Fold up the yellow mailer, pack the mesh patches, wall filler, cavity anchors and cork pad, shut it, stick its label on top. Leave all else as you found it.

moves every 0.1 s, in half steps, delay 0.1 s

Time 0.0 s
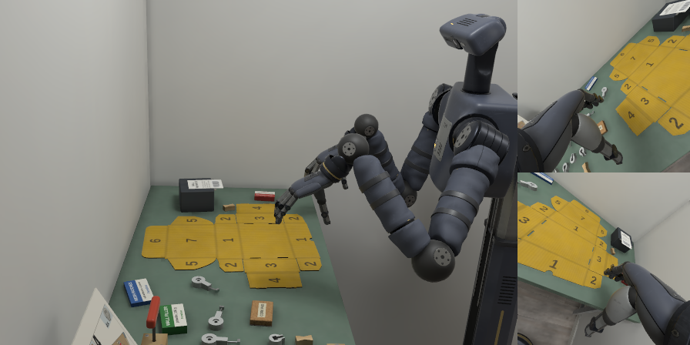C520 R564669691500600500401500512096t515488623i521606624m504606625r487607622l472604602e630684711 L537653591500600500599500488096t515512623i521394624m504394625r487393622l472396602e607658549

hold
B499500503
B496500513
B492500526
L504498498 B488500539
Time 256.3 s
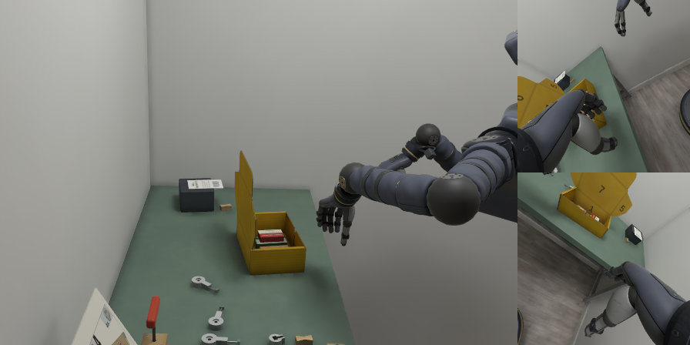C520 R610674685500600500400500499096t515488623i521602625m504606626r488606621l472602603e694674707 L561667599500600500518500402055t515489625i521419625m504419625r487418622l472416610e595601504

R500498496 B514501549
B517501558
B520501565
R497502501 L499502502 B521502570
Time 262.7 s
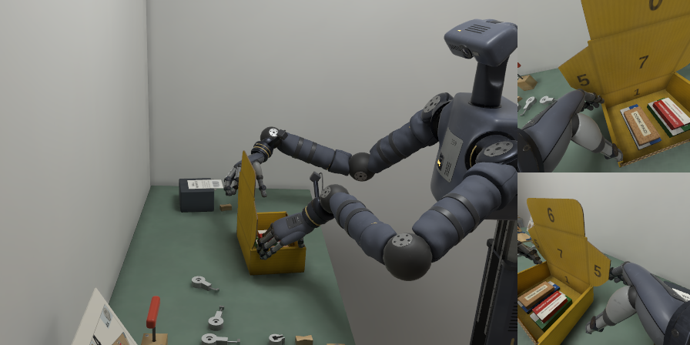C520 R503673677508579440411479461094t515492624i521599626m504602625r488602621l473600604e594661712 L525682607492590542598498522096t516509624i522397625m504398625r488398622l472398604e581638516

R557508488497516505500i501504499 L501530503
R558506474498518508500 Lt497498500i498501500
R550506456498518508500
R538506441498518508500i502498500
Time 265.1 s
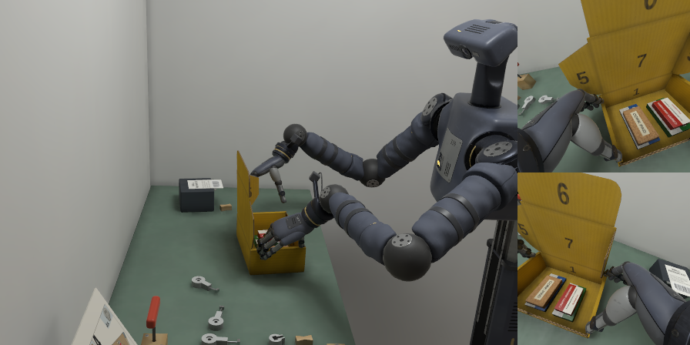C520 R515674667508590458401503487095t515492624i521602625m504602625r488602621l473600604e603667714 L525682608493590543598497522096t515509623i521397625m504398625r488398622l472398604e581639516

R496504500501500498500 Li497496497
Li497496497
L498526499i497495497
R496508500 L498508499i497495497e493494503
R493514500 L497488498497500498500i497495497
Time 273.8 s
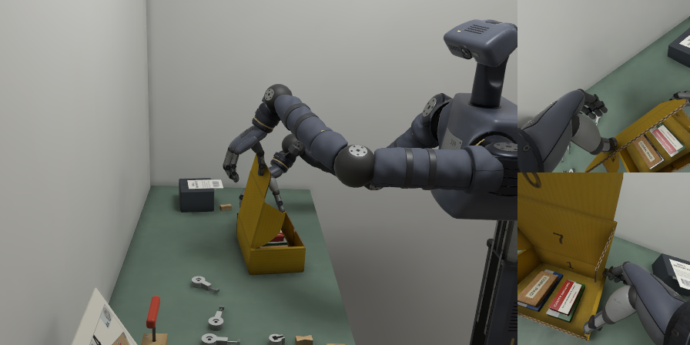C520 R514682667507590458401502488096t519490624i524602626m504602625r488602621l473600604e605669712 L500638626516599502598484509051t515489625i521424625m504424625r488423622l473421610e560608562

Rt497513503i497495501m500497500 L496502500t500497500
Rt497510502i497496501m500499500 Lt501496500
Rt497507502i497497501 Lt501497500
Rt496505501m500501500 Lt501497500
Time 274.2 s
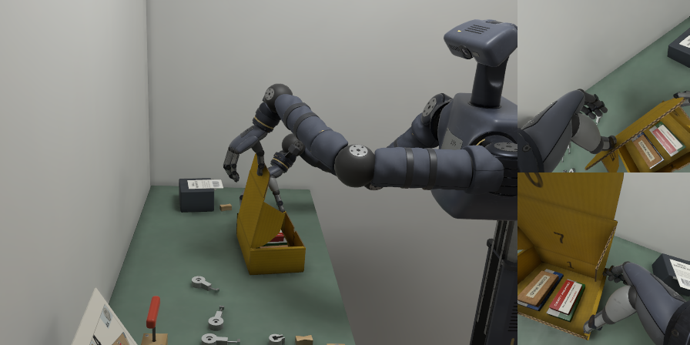C520 R514682667507590458401502487095t519491624i523603625m504599625r488602621l473600604e605669712 L501638626516599501598484509047t515485625i521424625m504424625r488423622l473421610e560608562

hold
Rt496504501i498498500m500502500 L507508504t500509500i500491500m500491500r500492500l500492500
Rt496503501i498499500 L531514510500500496500t500512499r500491500
L553522513501500491500t500513499
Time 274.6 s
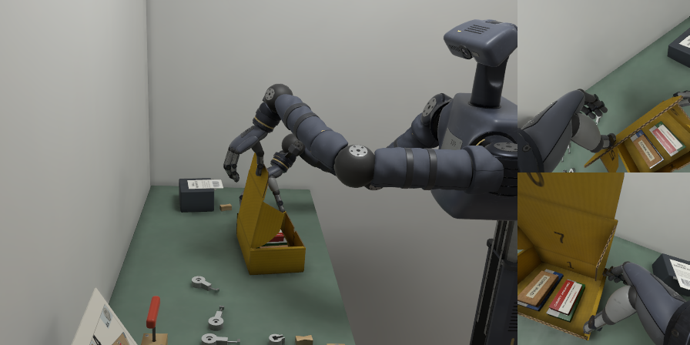C520 R514682667507590458401502488096t519490624i523602626m504600625r488602621l473600604e605669712 L501638627516599502598484509046t515483625i521422625m504422625r488421622l472419610e560608562

L562530514501502491500t500511499i500497500m500497500l500498499
Rt496505501i497498501 L560532513e500516484
Rt496504501 L551532512t500507500e501500479
Ri497499500 L531524507e500494484
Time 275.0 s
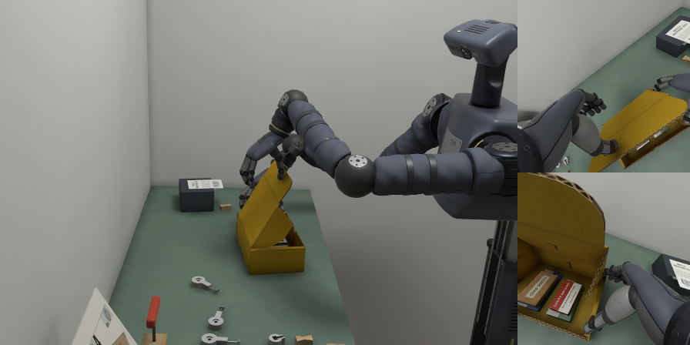C520 R514682667507590458401502488096t519490624i523602625m504602625r488602621l473600604e605669712 L515643629520598502598480508064t515494624i521415625m504415625r488414622l472413609e560613558

Rt497503501 L511514505e499496497
Rt497505501i498498500 L499506502t500502500
Lt500501500
Rt496504501 Lt501500500
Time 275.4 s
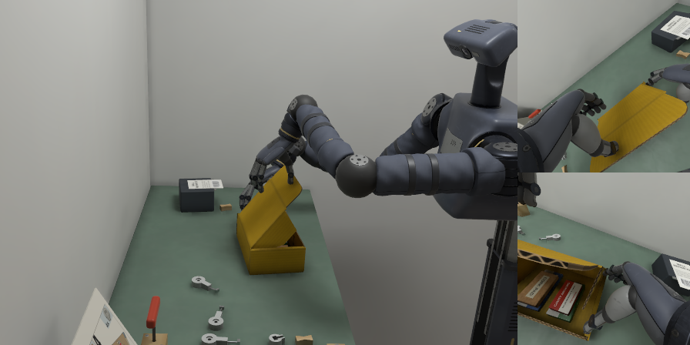C520 R514682667507590458401501488096t519491624i523602625m504602625r488602621l473600604e605669712 L520646630520598502598480508066t515496624i521415625m504415625r488414622l472412609e560612557

Rt496503501i497498501 L503512502t501500500
Rt496502501 L518528504t501499500
L534544506499500502500t501498500
Ri498499500 L541552509500500504500
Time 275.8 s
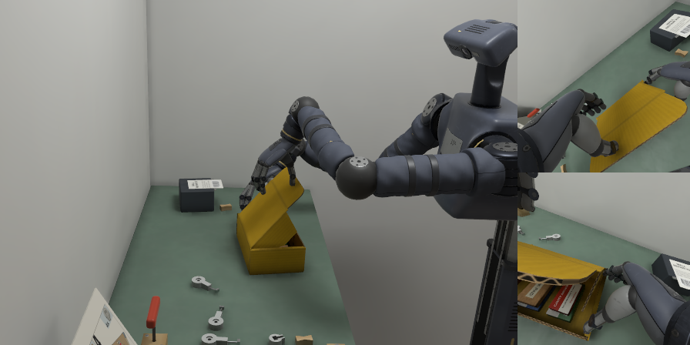C520 R514682667507590458401502488096t519490624i523602626m504602625r488602621l473600604e605669712 L522648631520598502598480508066t515495624i521415625m504415625r488414622l472412609e560613556

Rt497506501i498498500m500499500 L546558509499500513500t500498501
Rt497507502 L546560509496500526500t500498501
L540556508496498533500
Rt496506501 L531550507498500534500t500498500
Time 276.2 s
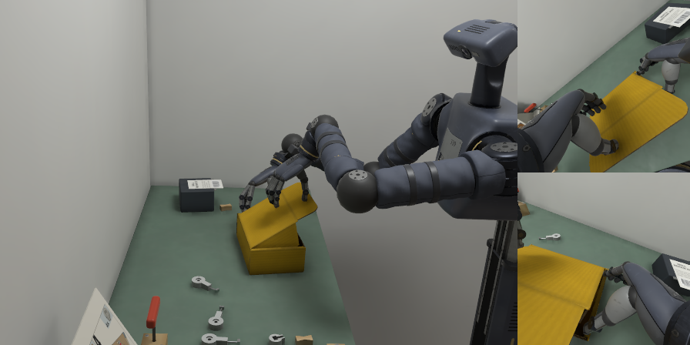C520 R514682667507590458401502488096t519489624i523601626m504601625r488602621l473600604e605669712 L532659632510600501599490508064t516493625i521414625m504414625r488414622l472412609e561620554

Rt496505501i498500500m500501500 L523544505498500534500t500499500e503516507
Rt496509502i498498501m500499500 L518542504496500533500
L517540503495500535500
Rt496507502m500499500 L514542504495500535500
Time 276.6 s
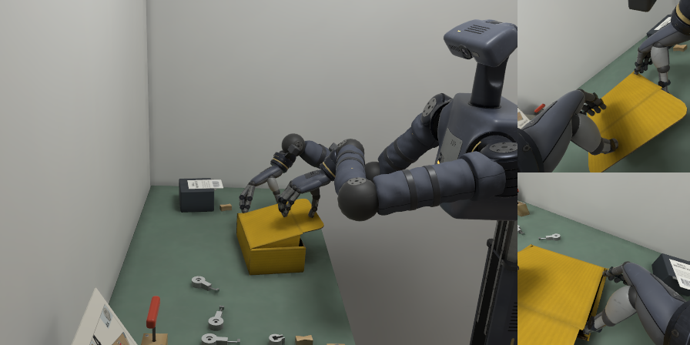C520 R514682667507590458401502488096t519490624i523601626m504601625r488602621l473600604e605669712 L537668633484599499598516508062t515492625i521414625m504414625r488414622l472412609e562625555

Rt496505501i497498500m500501500 L512544503496500533500
Rt496504501 L509544501498500534500
Rt496503501 L506544501497500536500t500501499e507524530
Ri498498501 L503544502495500535500e507522535
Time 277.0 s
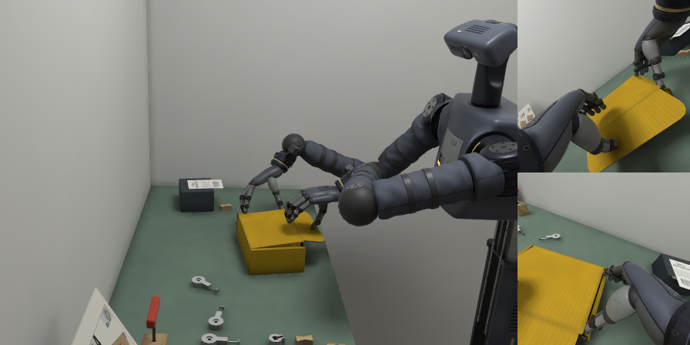C520 R514682667507590458401502488096t518491624i523603625m504601625r488602621l473600604e605669712 L541676634459591497591541507061t515490625i521414625m504414625r488414622l472412609e563630559

Rt497502501 L497542501495500535500t501504500e508524533
Rm500501500 L489540498495498535500t501506500e512532526
L488532497498498527500t501506500e513532517
Rt497504501 Lt501506500e507518507
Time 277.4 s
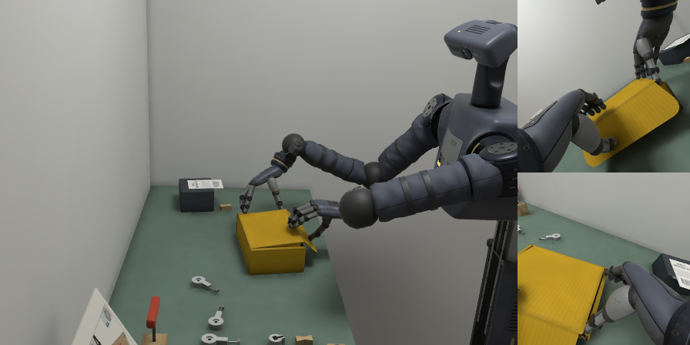C520 R514682667507590458401502488096t518491624i524603625m504601625r488602621l473600604e605669712 L541682634437578495577563506060t515489624i521414625m504414625r488414622l472412609e565635566

Rt497505502i497497501m500499500
Rt497506502
Lt501502501
L489498498498498496500t500494501i500505500m500505500r500505500l500506500
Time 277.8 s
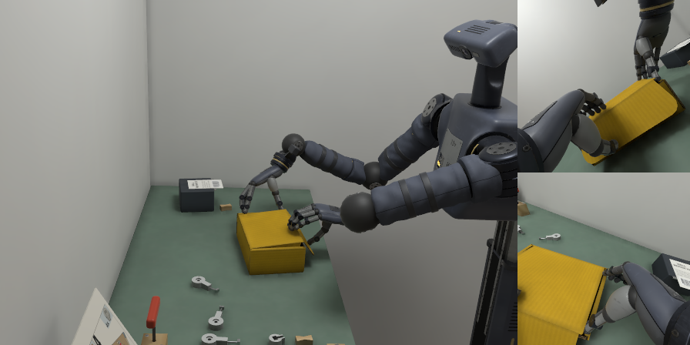C520 R514682667507590458401502488096t518491624i523603625m504601625r488602621l473600604e605669712 L541684634433574496574567506064t515494624i521414625m504414625r488414622l472412609e566637566

L488478500499498483500t500493500
L485456502501498472500t500489500i500505500m500505500l500506500
L484444504502498466500t500490500i500505500m500505500r500505500l500504500
Rt497507502 L487442506503498464500t500495500i500505500m500505500r500505500e487464478
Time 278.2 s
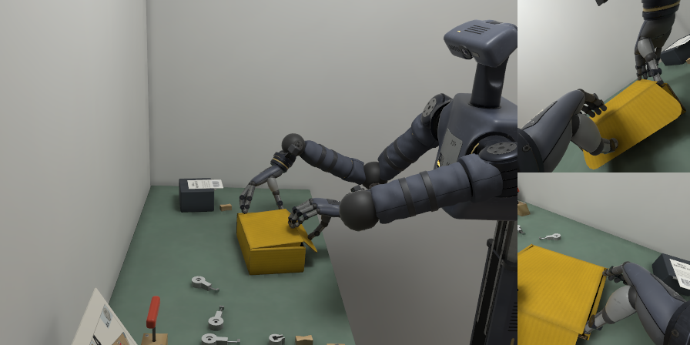C520 R514682667507590458401502487096t518490624i523603625m504601625r488602621l473600604e604669712 L540679634441581495581559507056t515490624i521419625m504419625r488418622l472418609e565635564

L489442507503498464500t500501500i500501500m500501500e489464484
Ri498496501 L495442509503500464500t500495500i500503500m500502500e492470490
Ri498497501 L504444512504500463500t500499500i500501500m500501500e494476499
Rt497506501 L516450519504498463500t500496500i500503500e493474512
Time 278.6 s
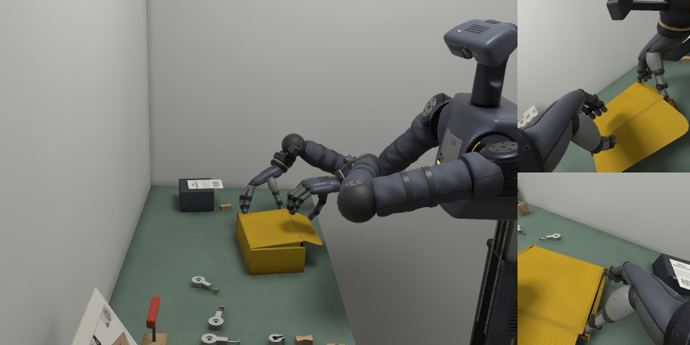C520 R514682667507590458401502487096t518490624i523602625m504601625r488602621l473600604e605669712 L540667635464593496593536509047t515485625i521423626m504423625r488423622l472421609e563628561

L532456529505496465500t500501500i500499500e491462530
Rt497507502 L548462536504496467500i500499500e490450539
Rt497507502 L556466539504498467500t500501500i500499500e493444542
Rt497506501 L555480536502498471500e497450540
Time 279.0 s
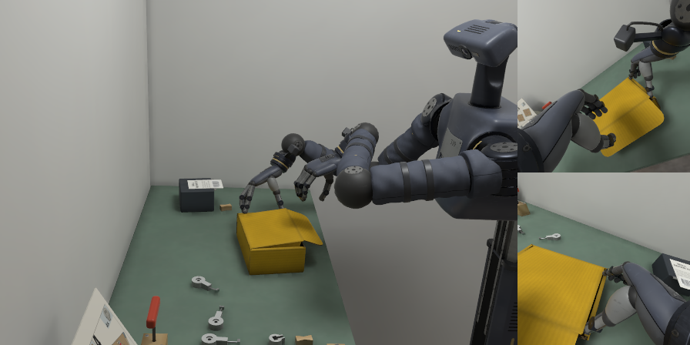C520 R514682667508590458401502488096t518490624i524602625m504601625r488602621l473600604e604669712 L549657641490599499599510512044t515482625i521424626m504424625r488423622l472421609e561620566

Rt497505501i497498500 L546508528502498478500e500464531
Rt497508502i497496501e508508491 L533534518502498485500e500472519
Rt497508502i497497501 L520546510e499484509
Rt497507501i497498500 L510540504
